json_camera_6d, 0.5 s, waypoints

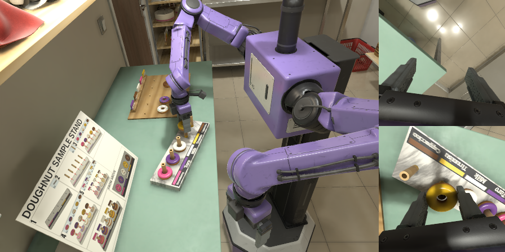R -21 -5 1067, 10 75 65, 37 58 -73, 56. L 141 243 634, 10 75 65, 50 52 -69, 94. Base. Camera 780, -10 -75 -65
{"right": {"position": [-0.021, -0.005, 1.067], "rotation": [0.924, -0.312, 0.222, 0.370, 0.578, -0.727], "gripper": 0.056}, "left": {"position": [0.141, 0.243, 0.634], "rotation": [0.857, -0.396, 0.329, 0.505, 0.523, -0.687], "gripper": 0.094}, "base": [0.000, 0.000, 0.000]}

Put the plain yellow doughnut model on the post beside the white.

{"right": {"position": [-0.016, 0.032, 1.098], "rotation": [0.924, -0.311, 0.224, 0.371, 0.578, -0.727], "gripper": 0.047}, "left": {"position": [0.141, 0.243, 0.634], "rotation": [0.861, -0.393, 0.324, 0.500, 0.529, -0.686], "gripper": 0.094}, "base": [0.000, 0.000, 0.001]}
